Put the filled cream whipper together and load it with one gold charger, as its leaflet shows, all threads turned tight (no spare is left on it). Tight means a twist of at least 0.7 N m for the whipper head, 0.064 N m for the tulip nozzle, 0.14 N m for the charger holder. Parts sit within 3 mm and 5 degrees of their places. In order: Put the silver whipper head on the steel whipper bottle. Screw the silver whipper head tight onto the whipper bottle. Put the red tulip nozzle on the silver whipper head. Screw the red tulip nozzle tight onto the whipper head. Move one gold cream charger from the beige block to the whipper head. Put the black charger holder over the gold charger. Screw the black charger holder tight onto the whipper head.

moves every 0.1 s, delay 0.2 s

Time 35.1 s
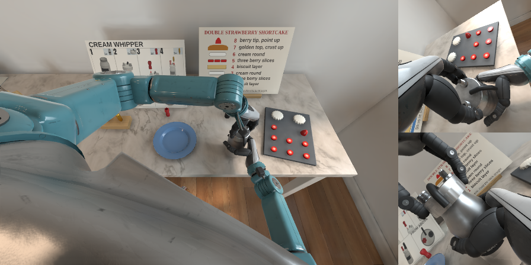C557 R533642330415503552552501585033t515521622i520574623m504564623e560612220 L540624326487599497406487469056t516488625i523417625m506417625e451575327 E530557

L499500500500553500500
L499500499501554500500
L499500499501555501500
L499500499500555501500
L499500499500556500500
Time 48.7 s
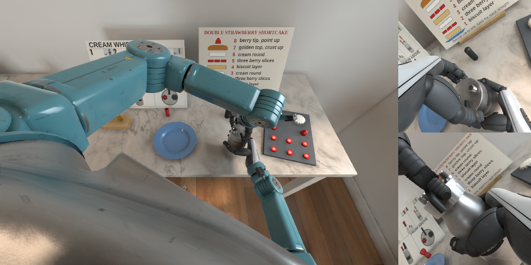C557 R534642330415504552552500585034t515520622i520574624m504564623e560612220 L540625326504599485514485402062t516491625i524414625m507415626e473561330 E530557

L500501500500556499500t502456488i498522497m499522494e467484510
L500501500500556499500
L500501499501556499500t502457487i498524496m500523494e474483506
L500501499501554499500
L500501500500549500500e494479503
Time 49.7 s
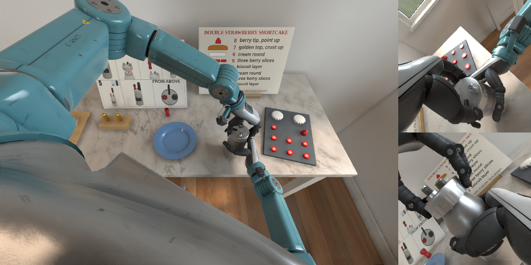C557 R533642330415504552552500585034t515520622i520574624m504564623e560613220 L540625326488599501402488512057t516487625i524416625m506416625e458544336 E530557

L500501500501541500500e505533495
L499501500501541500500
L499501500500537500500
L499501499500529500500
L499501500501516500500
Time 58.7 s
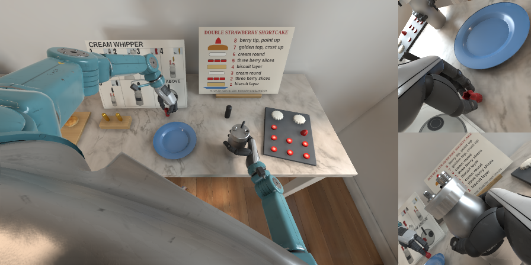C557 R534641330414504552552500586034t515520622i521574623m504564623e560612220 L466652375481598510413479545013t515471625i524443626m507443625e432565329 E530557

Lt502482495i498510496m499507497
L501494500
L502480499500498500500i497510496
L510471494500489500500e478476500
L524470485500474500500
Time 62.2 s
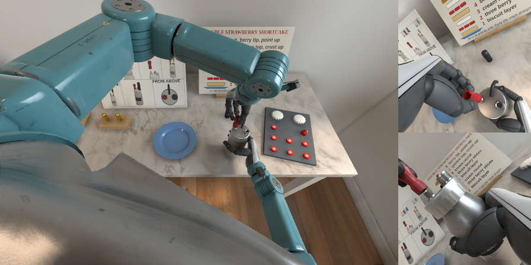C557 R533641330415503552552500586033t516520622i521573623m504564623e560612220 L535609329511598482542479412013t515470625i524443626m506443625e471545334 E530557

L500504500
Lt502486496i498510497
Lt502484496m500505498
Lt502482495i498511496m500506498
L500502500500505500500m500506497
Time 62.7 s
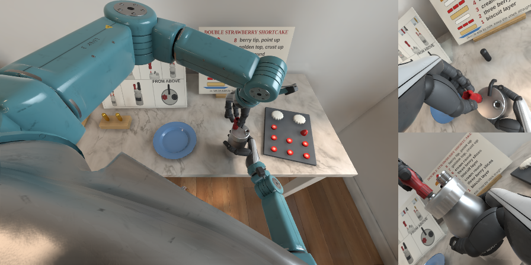C557 R534641330415504552552501586033t516520622i521574623m504564623e560612220 L535611329511598482542479412013t515471625i524443626m506443625e471546334 E530557

L500502501500517500500
L501502501500530500500i497511496
Rt501532492 L501502501500544499500e480491504
L502502500501553499500
L502502500501556500500
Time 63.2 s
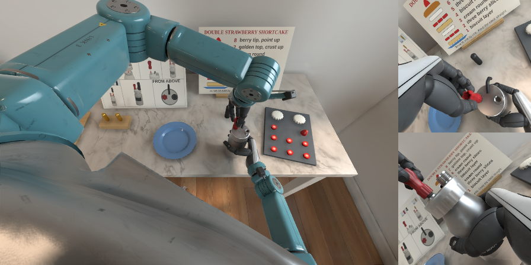C557 R534642330415503552552501585033t516520622i521574623m504564623e560612220 L536611329503598479503479402012t515471625i524443626m506443625e466544335 E530557

L502502499501557500500e473492503
L502502499501557499500
L501502498501556499500
L500502498500553500500
L500502498500550500500e497491500
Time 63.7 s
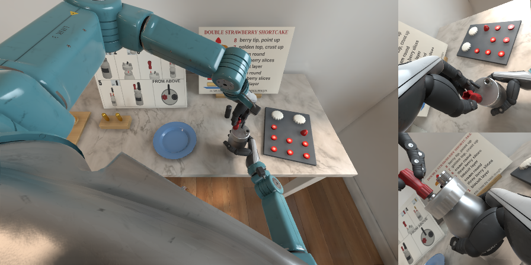C557 R534641330415503552552501586033t515520622i521573623m504564623e560612220 L536611329485598488417480447012t515471625i524443626m506443625e453540336 E530557

L500502498501548499500
L500502498501548499500
L499502498500549500500
L499502498500550500500
L499502497500552499500
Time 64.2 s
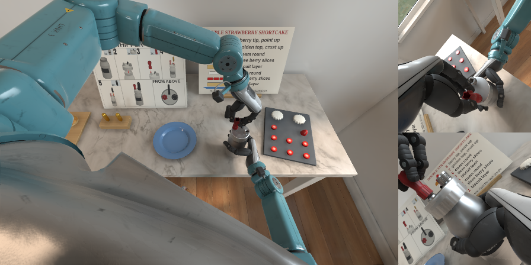C557 R534641330415504552552501586033t515520622i521573623m504564623e560612220 L536611328481598505407481532012t515471625i524443626m506443625e455541336 E530557

L498502498501555499500e523511497
L497502498501556500500
L497502499501557500500e531504495
L497502499500557500500
L496502500501557500500e529500493
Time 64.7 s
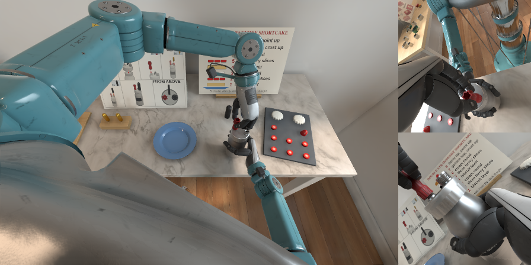C557 R534642330415504552552501585033t515520622i521573623m504564623e560612220 L536612328496598519476480595012t515471625i524443626m506443625e467546335 E530557

L496502501501557500500e527496493
L497502502501557500500e524492493
L497502502501552500500
L498502502501542500500t503481494m500505498
L498502501500529501500e507495497
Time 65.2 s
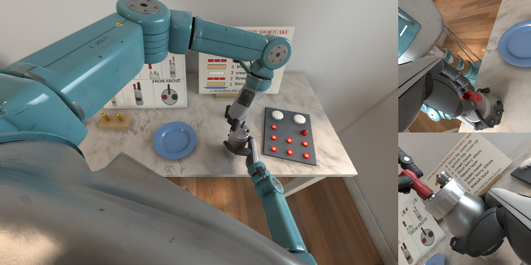C557 R534641330415504552552501585033t515520622i521573623m504564623e560613220 L535611328516598515568478570012t515471625i524443626m506443625e479544332 E530557

L499502501500514501500
hold
hold
L499501500t502485496i498509497m500504499
Lt501494499i499504499m500502500
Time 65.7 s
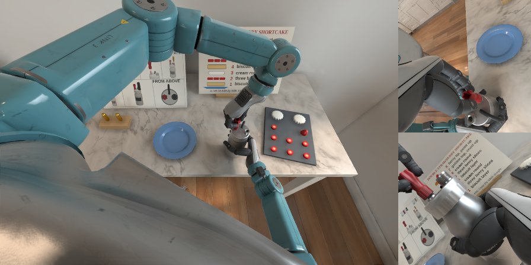C557 R534641330415504552552501585033t515520622i521573623m504564623e560613220 L535611328519598511584478550012t515470625i524443626m507443625e482542331 E530557

L500501501t500501500i500499500m500500499
L500501501500497500500t500501500m500499500
L500501500500478499500t500501500i500498500m500498500
L501500500500458498500t500502500i500498500m500497500
L501500500501448498500t501504500i500494500m500493500e481502506
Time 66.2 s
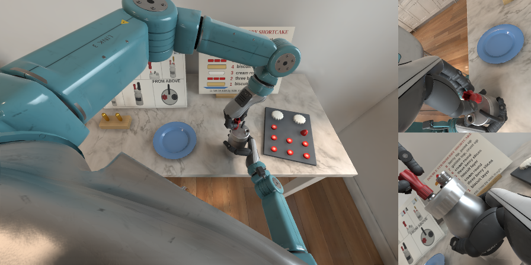C557 R534641330415504552552501586033t515520622i521573623m504564623e560613220 L535611328518598513577478560017t514473625i524441627m507441625e480543331 E530557

L502499500501446498500t501508499i499488499m500488499
L502498500502446499500t501504500i499490499m500490500
L502499500502446500500t500500499i500494499m500495500e476496506
L502498500502446500500t500498500
L502498501501447500500t500498500m500501500
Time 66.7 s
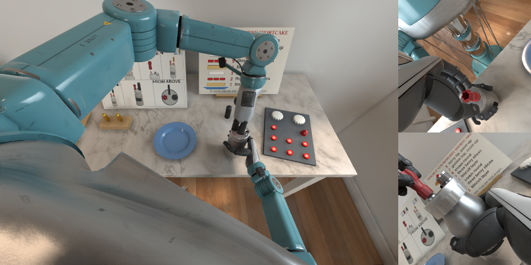C557 R534642330414504552552501586033t515520622i521573623m504564623e560612220 L535612328499597526491474596034t515478625i523430625m507429625e469544334 E530557

L502499502500447501500e481490503
L502500502499446501500
L502500502499446500500i500501500
L501500502498446500500e488485501
Rt503532492 L500500502498446500500
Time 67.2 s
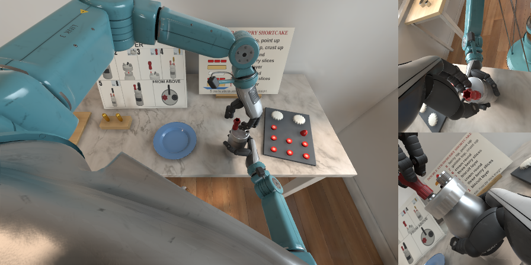C557 R534642330414504552552501586033t515520622i521573623m504564623e560612220 L536611329476596514415472545032t515476625i524430625m507430625e459539336 E530557

L500500502498446500500
L500499502499446500500
L499500502499446501500
L499500502498446500500e508495499
L498500502498446500500
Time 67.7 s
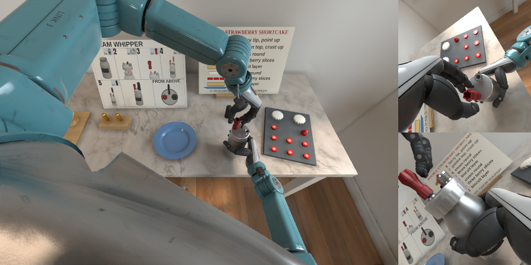C557 R534641330414504552552501586033t515520622i521573623m504564623e560612220 L536611329476596485416472454031t515476625i524431625m507430625e458532336 E530557

L498500502499446500500
L498501501499446500500e517501498
L498500500499446501500
L498500500499446501500
L498500500499446501500e520505496
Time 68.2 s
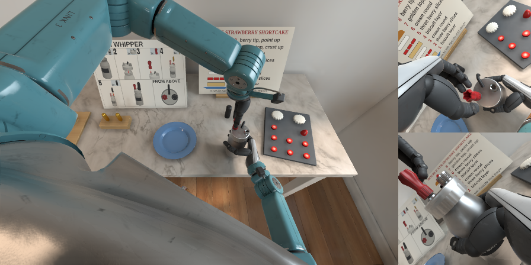C557 R534641330414504552552501586033t515520622i521573623m504564623e560612220 L535611329500595470493470405031t515476625i524431625m507430625e466532335 E530557

L498501499499449500500
L499500499500468500500
hold
hold
L500500501500500500500
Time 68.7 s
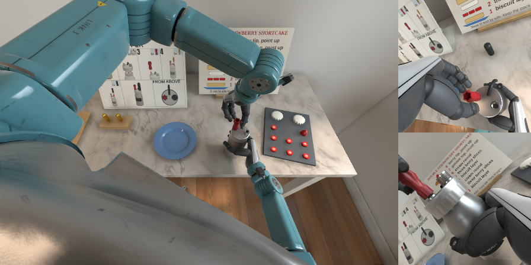C557 R534642330414503552552501586033t515520622i521573623m504564623e560612220 L535611329519595476555469423031t515476625i524431625m507430625e473535334 E530557

Lt500497500i500502500m500502500
L500501500t500495500i500505500m500504500
L500502499499501501500t500495500m500504500
L500502499t500495500i500505500m500504500
L500501500500500500500t500495500i500505500m500504500
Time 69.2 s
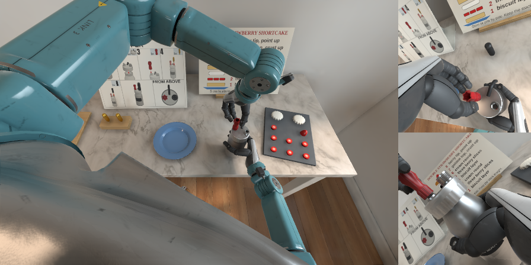C557 R534642330415503552552501586033t515520622i521573623m504564623e560612220 L535612329519595475555469422024t515472625i524434625m507433625e473536334 E530557

Lt500496500i500505500m500504500
Lt499500500i500505500m500504500
Li499500500m500505501
L500500501500502500500t500498499i499502499m499500500
L501500500500509500500t501490498i499504499m500501499
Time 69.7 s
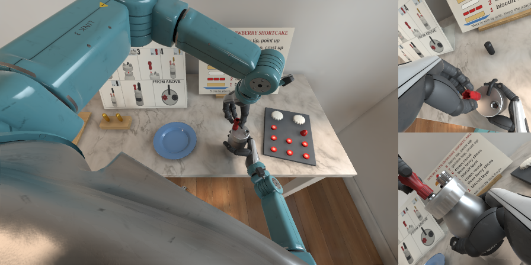C557 R534642330415503552552501586033t515520622i521573623m504564623e560612220 L535612329518595475555469422017t515471625i524439626m507439626e473536334 E530557

L501500500500519500500t501485496i499506498m500503497
L501500501501534499500m500504498e491493502
L502500501501548499500t501489497i499507498m500505498
L502500500501554500500
L502500500500554500500t501487496i499508498e481495503
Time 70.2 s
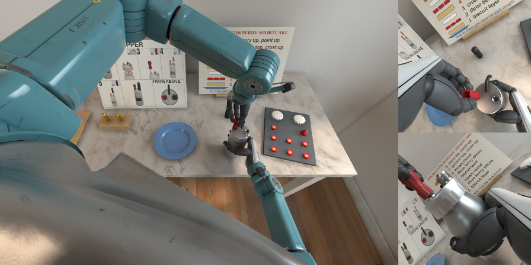C557 R534641330415503552552501586033t516520622i521573623m504564623e560612220 L536611329505595470512470405014t515468624i524439625m506439625e469533334 E530557

L502500500500554499500t500488496i499507498
L502500499501555499500
L501500498501555499500t501487496i499508498m499506498e485499502
L501500498501554499500t501485495i498509497
L501500498501554500500m499507497
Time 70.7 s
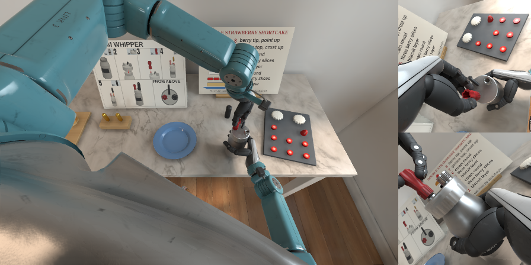C557 R534641330415503552552501586033t515520622i521573623m504564623e560612220 L536611328479596481426471440014t515468624i524439626m507439625e460532336 E530557

L500500498501553500500
L500500498500552500500
L499500498500552499500e506510500
L499500498501554499500
L499500498501555499500
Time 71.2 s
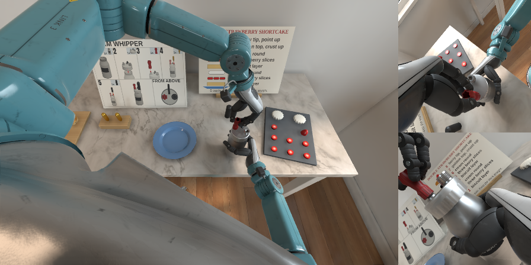C557 R533641330414503552552500586033t515520622i521573623m504564623e560612220 L536611328473596507408472527013t515468624i524440626m506439625e459536336 E530557

L498500498501555500500
L498500499501555500500e519508497
L498500499501555499500t501486496i499508497m500505498
L498500500501555499500t500489497i499507498m500504498
L497500500502555499500e519500496
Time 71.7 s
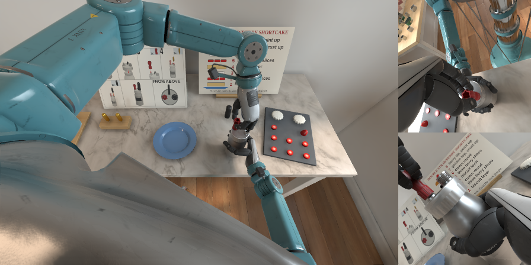C557 R533642330415503552552500586033t515520622i521573623m505564623e560612220 L536612328494596527474473593013t515468624i524440626m506439625e467542335 E530557

L497500501502555499500t500487496i499508497m500505498
L498500501501555500500t500489497i499507498m500504499e517497495
L498500502501554500500
L499500502501544500500t501488497m500505498
L499500501501530500500t501489497m500505498e507495498
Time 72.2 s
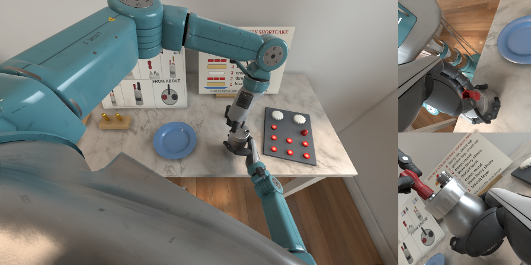C557 R533642330414503552552500586033t515520622i521573623m504564623e560612220 L535612328521596520565471570014t515468624i524440626m506439625e476542333 E530557

L499500501500516500500
L500500500
L500500500500501500500
hold
Lt501491497i499506498m500504498
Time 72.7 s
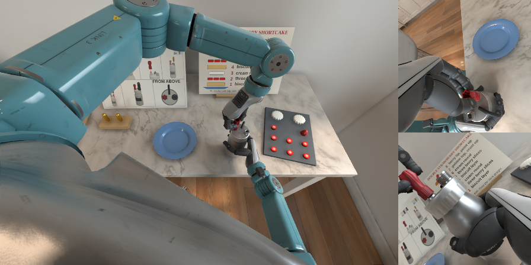C557 R534642330415504552552500586033t515520622i521573623m504564623e560612220 L535612328526596514582470549014t515468624i524440626m506439625e478541332 E530557

Lt500496499i499502499m500502499
L500499500t500501500i500499500m500499500
Lt500501500
L500499500500498500500t500502500i500498500m500498500
L500500500500482500500t500502500i500498500m500498500
L501501499499461500500t500504500i500495500m500495500
L502500499499449500500t500506500i500492500m500493500e489504503
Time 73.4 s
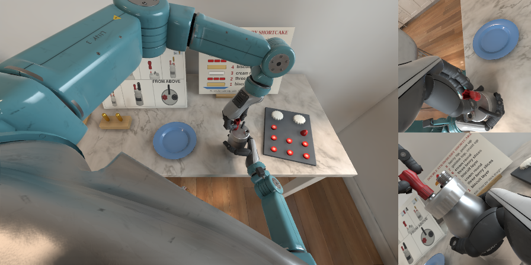C557 R534642330415504552552501586033t515520622i521573623m504564623e560612220 L535611328526595515580470552018t514470624i524437626m506437625e477541332 E530557

L502500499499446500500i500494500m500495500
L502499499499446501500t501503500e484499505
L501500500499447501500
L502499501499447500500
L502499501499446500500e479495504
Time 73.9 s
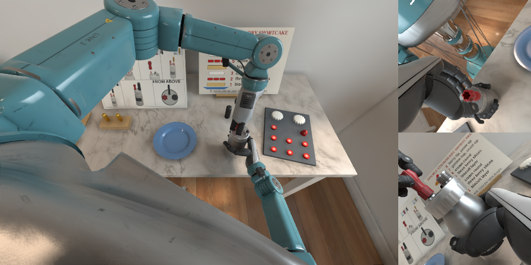C557 R534641330415503552552500586033t515520622i521573623m504564623e560613219 L536611328503596528505471596031t515476624i524430626m506430625e470542334 E530557

L501500502499446501500
L502500502499446501500e483488502
L502500502499446500500
L501499502499447500500
L500500502499447500500e492483500
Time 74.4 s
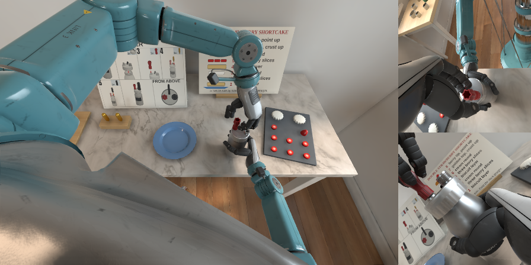C557 R534642330415504552552500586033t515520622i521573623m504564623e560612220 L536611329477596517422472556031t515476624i524430626m506430625e461538336 E530557

L500500502499448500500
L500500502498448500500
L499500502498446500500
L499500502499446501500e508494499
L499500502499446501500
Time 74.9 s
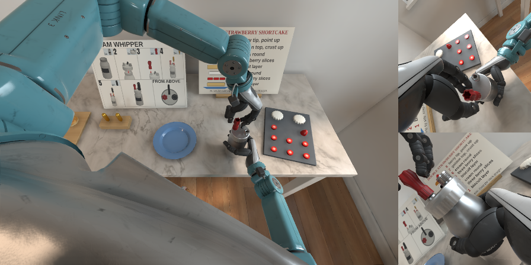C557 R534642330415503552552500586033t515520622i521573623m504564623e560612220 L536611329474596489410472468031t515476624i524430626m506430625e459531336 E530557

L498500502499446501500
L498500501499446500500e518499497
Rt501532491i500485498m500486494 L498500501500446500500
L498500500500446501500
L498501499499446501500e521504496
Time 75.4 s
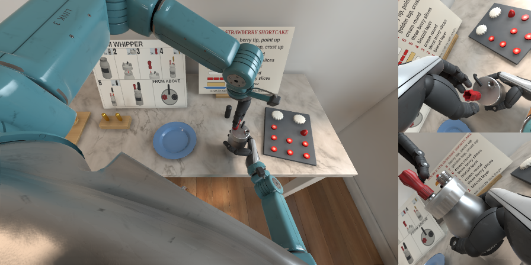C557 R534642330415504552552501586033t515520622i521573623m504564623e560612220 L536611329495595470478470407031t515476624i524430626m506430625e466531335 E530557

L498500499499447501500
L498500500500462501500
L499500500500483500500
hold
hold
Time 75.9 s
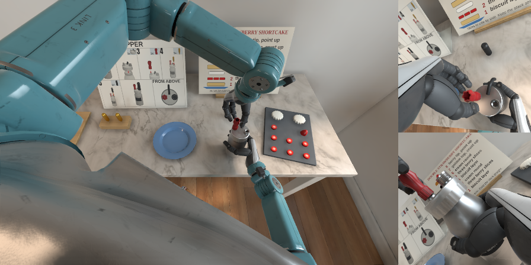C557 R533641330414503552552501586033t515521622i521574623m504564623e560612220 L535611329518595475555469422031t515476624i524430626m506430625e474533333 E530557

L500502500t500498500i500503500m500501500
L499503500500501500500t500494500i500507500m500505500
hold
Lt500495500i500507500m501505500
Lt500495500i500507500m501505500
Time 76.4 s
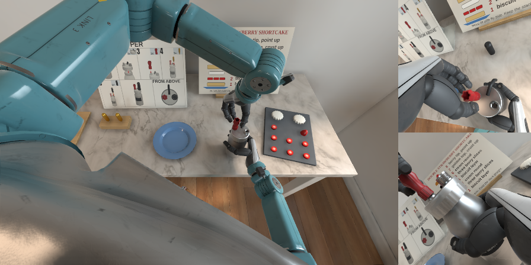C557 R533641330414503552552501586033t515521622i521574623m504564623e560612220 L535612329518595475555469423024t515473625i524434626m506433625e473533333 E530557

Li500507500m500505500
Lt500501500i499502499m500505500
L500500500500502499500t500497499i499504498m500501499
L501500500500509499500t500490497i499506498m500502498
L501500500501520500500t501484496i499509498m499504498
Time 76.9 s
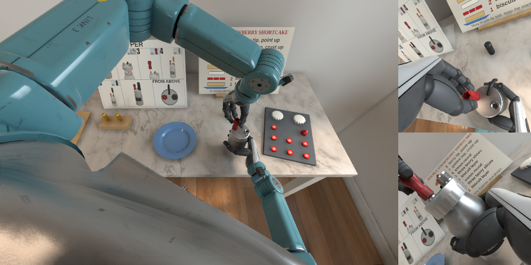C557 R534641330414503552552500586033t515521622i521574623m504564623e560612220 L535612329519595475555469422016t515471625i524440626m507439626e473533333 E530557

Rt503531492i499484498 L501500501501535500500t501482494i498510497m499507497e490494502
L502500501501548499500t502483495
L502500500501554499500
L502500500501556500500e481496503
L502500499501556500500
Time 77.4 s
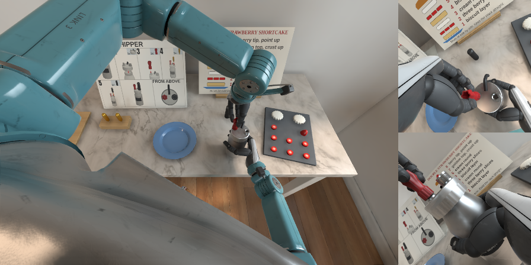C557 R534641330414503552552500586033t515521622i521574624m504564623e560612220 L535612329503595470501470405013t515468624i525441626m506439625e467532335 E530557

L502500499501555499500e484497502
L501500499501555499500
L501500498501555500500
L501500498501554500500
L500500498501552499500
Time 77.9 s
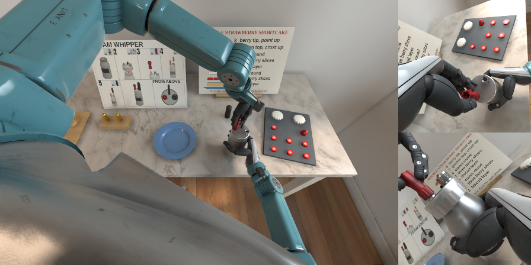C557 R534642330415503552552500586033t515521622i520574624m504564623e560612220 L536612328477596484418472449013t515468624i525441626m506439625e459531336 E530557

L499500498501552499500
L499500498501553500500e506511500
L499500498501554500500
L499500498501556500500
L498500499501557499500
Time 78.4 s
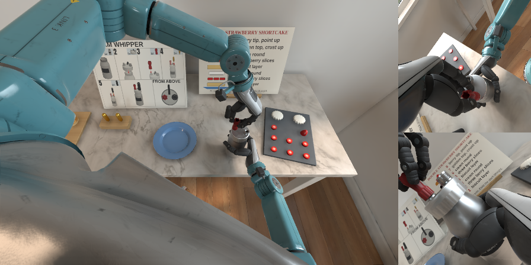C557 R534642330415504552552500586033t515521622i520574624m504564623e560612220 L536613328475596511412473539013t515468624i525441626m506439625e460537336 E530557

L498500499501556499500e519508498
Re501503499 L497500499502556499500t502485495m500506498
L497500500502556500500
L498500501502556500500
L498500501501556499500t501486496e518501495
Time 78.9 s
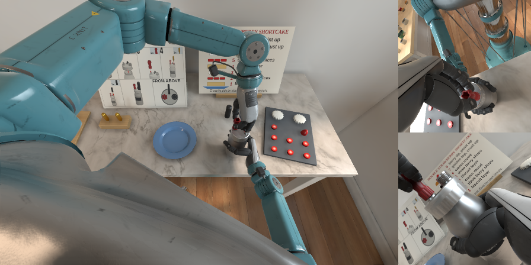C557 R533641330414504552552500586033t515521622i520574624m504564623e560612220 L535612328499596528488472595013t515468624i525441626m506439625e470541334 E530557

L498500501501556499500t501485496
L498500502502555500500e513495496
L498500502502546500500t501488496i498508497m500504498
L499500501501532500500
L500500501500518500500
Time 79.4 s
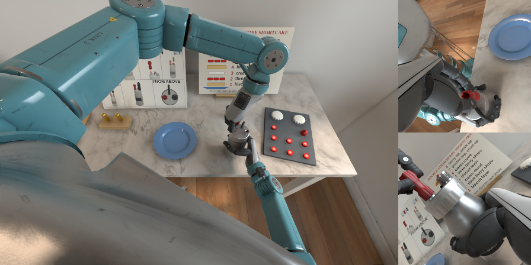C557 R534642330415503552552500585033t515521622i520574624m504564623e560612220 L535612328525595517574470560013t515468625i525441626m506439625e477541332 E530557

Lt501488497
hold
hold
Lt501492498i499505498m500503499
L499499500t500498500i500501500m500501500
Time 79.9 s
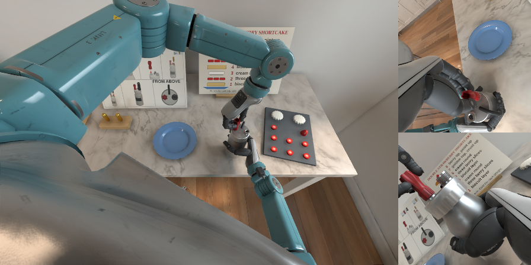C557 R534642330415503552552500585033t515521622i520574624m504564623e560612220 L535612328528595512586470541013t515469624i524441626m506439625e478541332 E530557

Lt500501500i500499500m500499500
L500499500500496500500t500501500i500499500m500498500
L501500499500477500500t500502500i500498500m500498500e497500501
L501500499499457500500t500502500i500498500m500498500
L502500499499448501500t500506500i500491500m500494500e492503502
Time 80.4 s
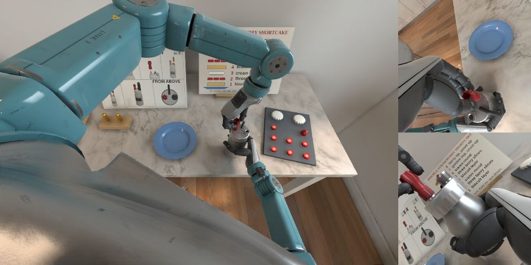C557 R534642330415503552552500586033t515521622i520574624m504564623e560613220 L535612328527595513583470547017t515470625i525439626m506437625e477541332 E530557

L502500499499446501500i499491500m500494500
L502500499499445500500i499493499e485501505
L502500500498445500500i499498499
L503499501499445501500e481496504
L502499501499445501500
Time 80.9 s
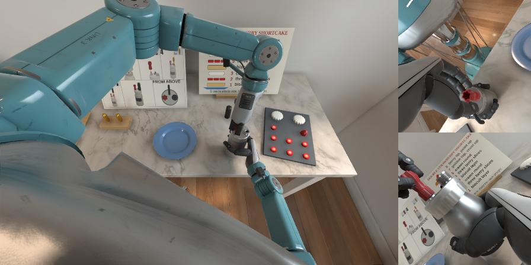C557 R534641330415503552552500586033t515521622i520574624m504564623e560613220 L535612328504596529508471595031t514476625i524430626m506431625e470542334 E530557

L502499501499446500500e480492504
Re501503499 L501500502499446500500
L501500502499445500500
L501499502499445500500
L500500502498446500500e495482499
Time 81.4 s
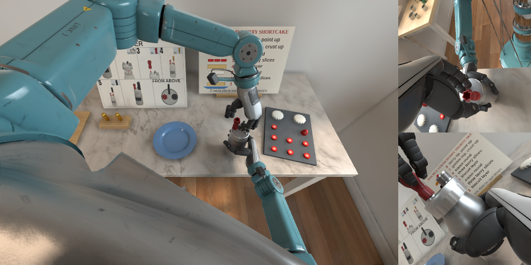C557 R534641330415504552552500586033t515521622i520574624m504564623e560612220 L536611329478596517423472557031t514476625i524430625m506431625e461536336 E530557

Re499500500 L500500502498447500500
Rt501531492i500483497m501487495 L500500502499447500500e496498500
L499501502499446501500
L499499503499445500500
L499500502499445500500e510499499
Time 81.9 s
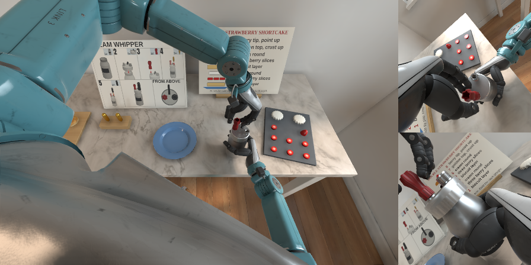C557 R534641330415503552552500586033t515521622i521574623m504564623e560613220 L535611329474596489410472467031t514476625i524430625m506431625e459532336 E530557

L499501501499444500500
L499500501499444501500e517501498
L498500501499445501500
L497500501499445501500e521500496
L497501500499446500500
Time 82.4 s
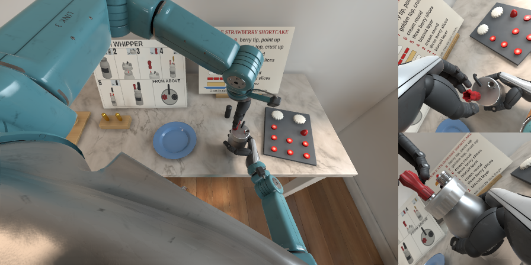C557 R534641330414504552552501586033t515521622i521573623m505564623e560612220 L536611329496595470481470407031t514476625i524430625m506431625e466533335 E530557

L498500499500448500500
L499500499500466501500
L500500500500487501500
hold
hold
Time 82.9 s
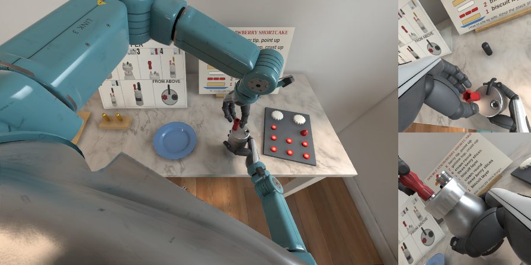C557 R534642330414503552552501586033t515521622i521573623m505564623e560612220 L535612329518595475555469422031t514476625i524430625m506431625e473535333 E530557

L500501500t501496500i500501500m500502500
L500501499501500499500t501493500i500504500m500505500
hold
Lt500494499i500504500m500505500
Lt500494500i500504500m500505500
